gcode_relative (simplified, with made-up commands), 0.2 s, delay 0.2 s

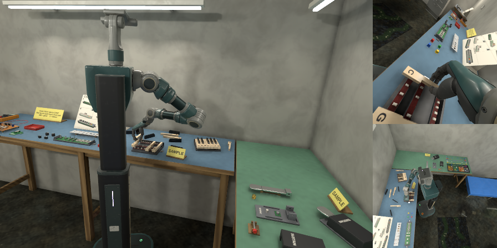R 317 -81 58, 0 -1 -100, 34 94 -1, 9, tips 15 34 124, 23 58 125, 6 58 126, -10 42 56, -22 42 51. Base. Camera -1089 -217 590, 95 -13 -28, -12 -99 5

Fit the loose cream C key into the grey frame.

G91 G1 X0.7 Y-0.3 Z-0.6 A0.0 B0.0 C0.0 S0.0
